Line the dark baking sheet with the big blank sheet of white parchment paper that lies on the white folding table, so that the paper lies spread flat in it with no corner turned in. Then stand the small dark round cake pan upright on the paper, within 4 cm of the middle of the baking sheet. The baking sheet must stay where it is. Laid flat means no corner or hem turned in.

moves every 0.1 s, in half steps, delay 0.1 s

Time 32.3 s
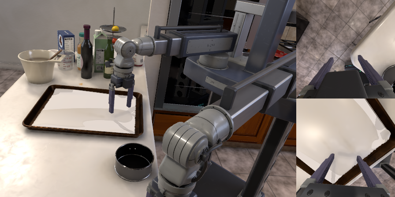C528 R488627461500600500574500568074e509563475 L524627334500600500427500568080e541563353

R500466500e498468500 L500466500e498468500
hold
hold
hold
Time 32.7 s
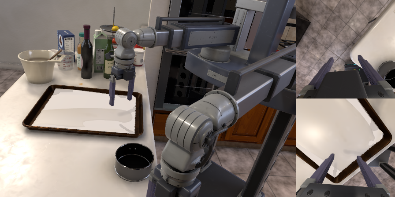C528 R488622461500600500574500568074e509559475 L524622334500600500427500568080e541559353

hold
hold
R511498478500500500472
R523498452
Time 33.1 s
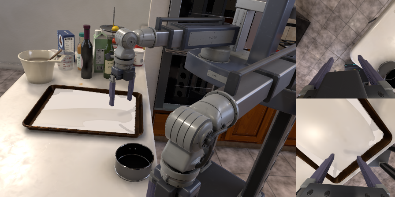C528 R489622459500600500574500568074e509559473 L523622334500600500427500568080e541559353

R536498422
R544498403
R546498395
R546498394
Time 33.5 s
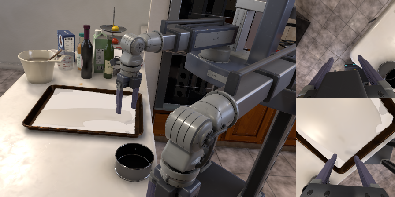C528 R497622441500600501574500568049e515559458 L523622334500600500427500568080e541559353

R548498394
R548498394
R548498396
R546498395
